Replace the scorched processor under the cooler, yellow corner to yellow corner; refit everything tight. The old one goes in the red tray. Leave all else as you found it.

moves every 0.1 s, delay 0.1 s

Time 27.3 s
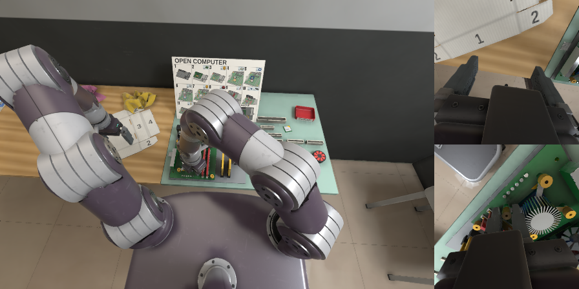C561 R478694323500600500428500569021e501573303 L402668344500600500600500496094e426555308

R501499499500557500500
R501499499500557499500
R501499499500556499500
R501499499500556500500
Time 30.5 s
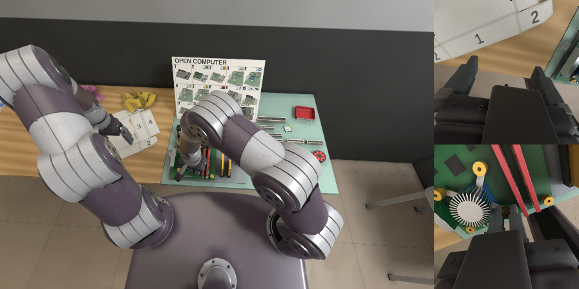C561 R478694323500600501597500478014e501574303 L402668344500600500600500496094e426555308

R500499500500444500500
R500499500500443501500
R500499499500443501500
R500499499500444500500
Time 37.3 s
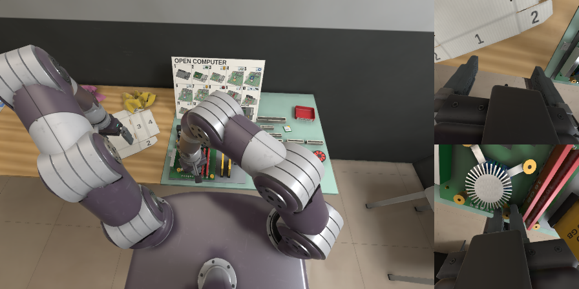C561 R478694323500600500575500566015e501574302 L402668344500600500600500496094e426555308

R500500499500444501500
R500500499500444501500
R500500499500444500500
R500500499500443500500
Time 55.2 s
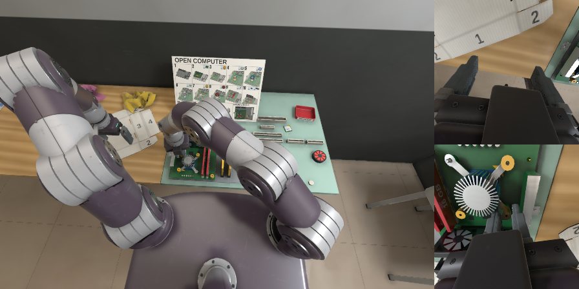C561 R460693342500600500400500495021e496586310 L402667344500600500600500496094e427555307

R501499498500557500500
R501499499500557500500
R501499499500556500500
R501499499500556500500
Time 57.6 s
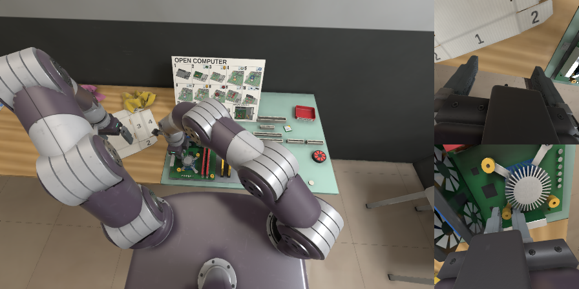C561 R460693342500600500464500407018e496586309 L402667344500600500600500496094e427555307

R501499498500500500500
R501499498500472500500
R501499498500453500500
R501499498500445500500
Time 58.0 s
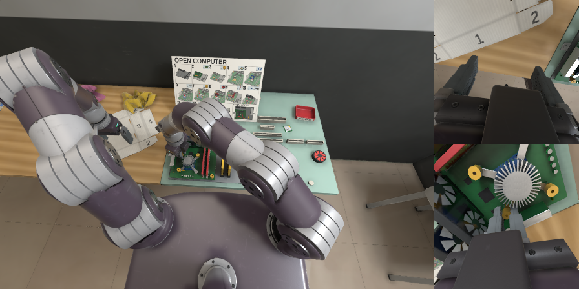C561 R460693342500600500466500406015e496586309 L402667344500600500600500496094e427555307

R501499498499443500500
R501499498499443500500
R501499498499443500500
R500499498499444500500
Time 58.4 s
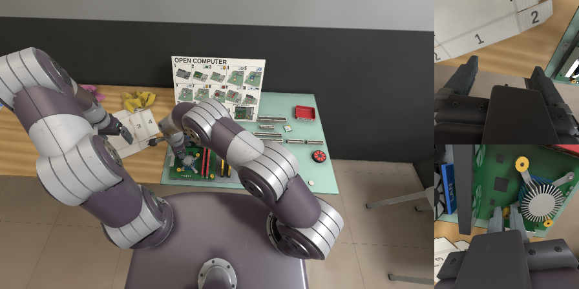C561 R460693342500600501546500411015e496586309 L402667344500600500600500496094e427555307

R500499498499444500500
R500499498499443500500
R500499498499443500500
R501499498499444500500
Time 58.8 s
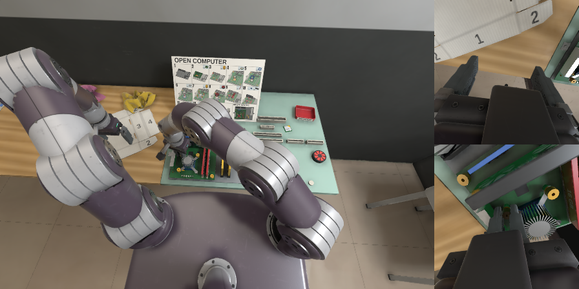C561 R460693342500600501599500485015e496586309 L402667344500600500600500496094e426555307

R500499498499444500500
R500499498499443500500e498499503 Le500502501
R500499498499443500500
R500499498500444500500
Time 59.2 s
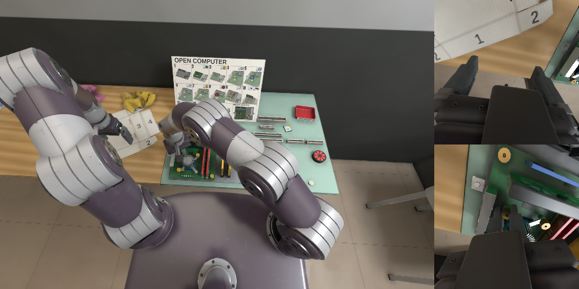C561 R460694342500600500577500563014e496586310 L402667344500600500600500496094e427556307

R500499498500444500500
R500499498499444500500
R500499498499444500500
R500499498499443501500
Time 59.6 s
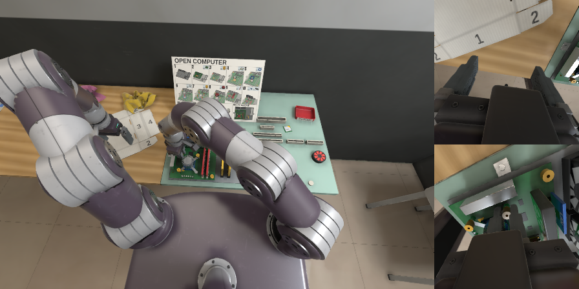C561 R460694342501600500505500600014e496586309 L402667344500600500600500496094e427556307

R500499498499443501500
R500499498499444501500
R500499498500444500500
R500499498500444500500
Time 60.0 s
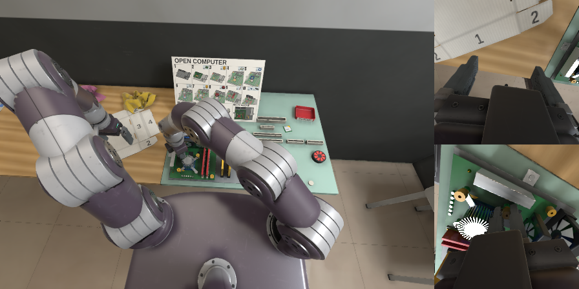C561 R460694342500600500429500571014e496586309 L402667344500600500600500496094e427556307

R500499498499443500500
R500499498499443500500
R500499498499444500500
R500499498499444500500
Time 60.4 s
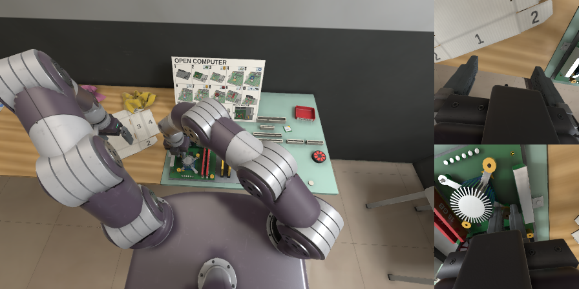C561 R460694342500600501400500505014e496586309 L402667344500600500600500496094e427556307

R500499498499447500500
R500500498499467501500
R500500498500488501500
R500500498500498500500
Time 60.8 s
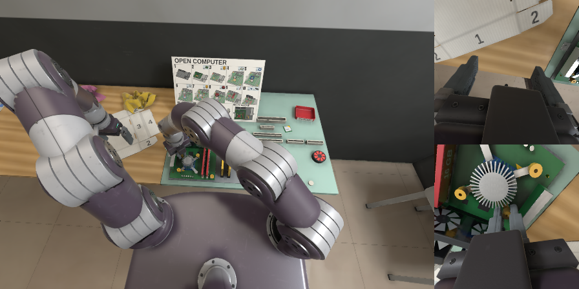C561 R460694342500600500421500439014e496586309 L402667344500600500600500496094e427556307

hold
hold
R500500498500505500510
R500500498500513500507
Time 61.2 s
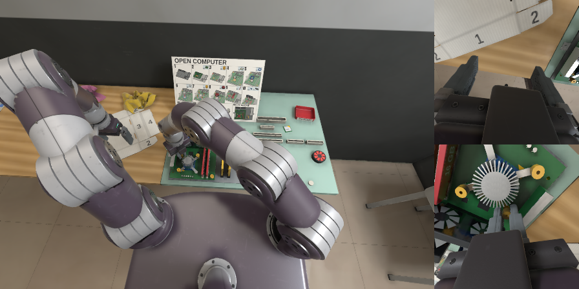C561 R460694342500600500421500438014e496586309 L402667344500600500600500496094e427556307

R500500498500531500500
R500500498500548500500
R500500498500556500500
R500499498500557500500
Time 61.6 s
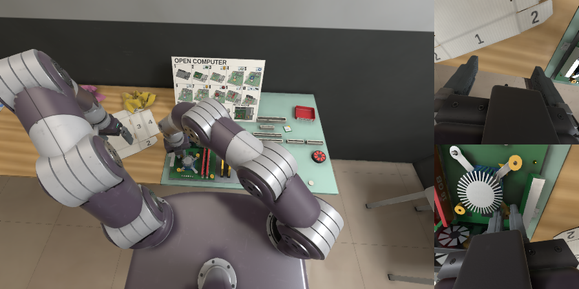C561 R460694342500600500401500484017e496586309 L402667344500600500600500496094e427556307

R501499499501557500500
R501499500501557500500
R501499500500557500500
R501499500500557500500
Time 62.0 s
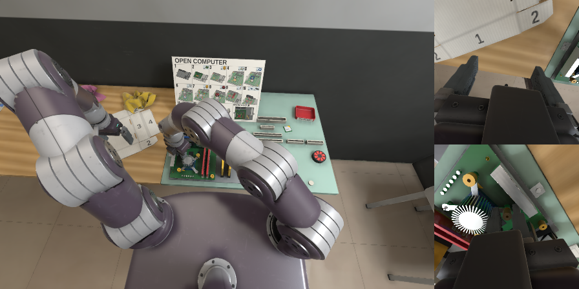C561 R460694342500600500423500564021e496586310 L402667344500600500600500496094e427556307

R501499499500556500500
R501499498500556500500
R501499499500556500500
R501499499501556500500
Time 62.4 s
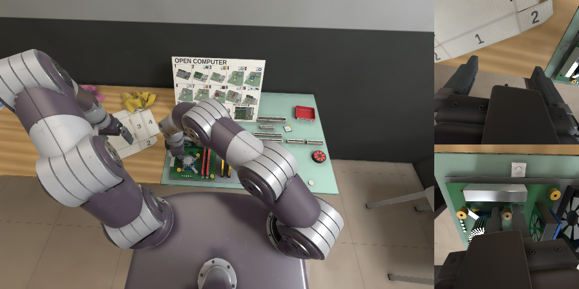C561 R460694342500600500506500600021e496586310 L402667344500600500600500496094e427556307

R501499499501557499500
R501499499500557500500
R501499499500556500500
R501499499500556500500
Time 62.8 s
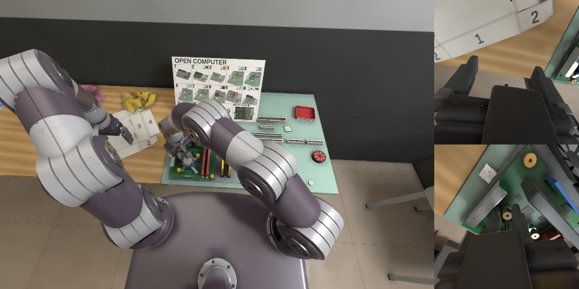C561 R460694342500600500578500562021e496586310 L402667344500600500600500496094e427556307

R501499499500557500500
R501499499500557500500
R501499499501556500500
R501499499501556500500
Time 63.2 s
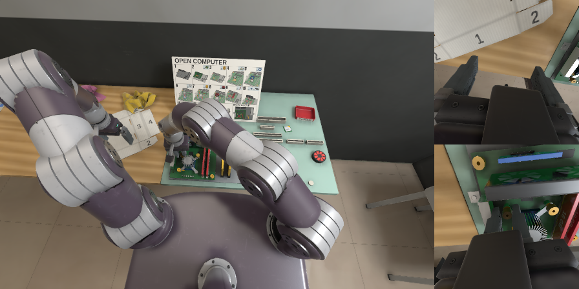C561 R460694342500600500600500494021e496586310 L402667344500600500600500496094e427556307

R501499499500556500500
R501499499500557500500
R501499499501557500500
R501499499501556500500
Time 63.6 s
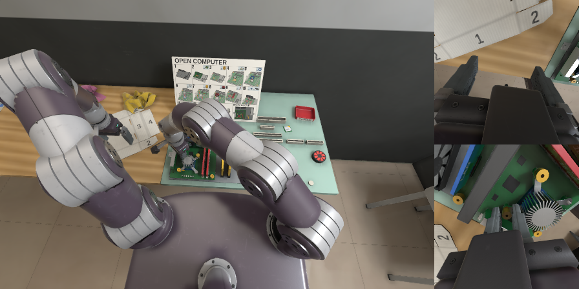C561 R460694342500600500553500415021e496586310 L402667344500600500600500496094e427556307

R501499499500556500500
R501499499500556500500
R500499499501556500500
R500499499501552500479
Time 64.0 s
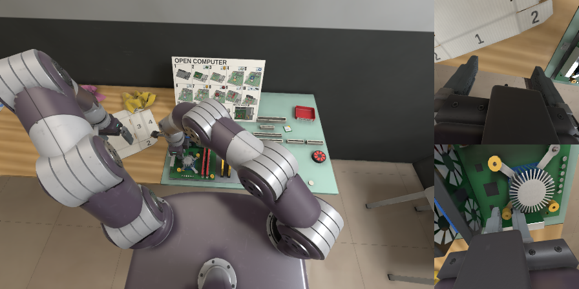C561 R460694342500600500484500401021e496586310 L402667344500600500600500496094e427556307

R501499499500529500500
R501499498500501500500
R501499498500472500500
R501499498500453500500
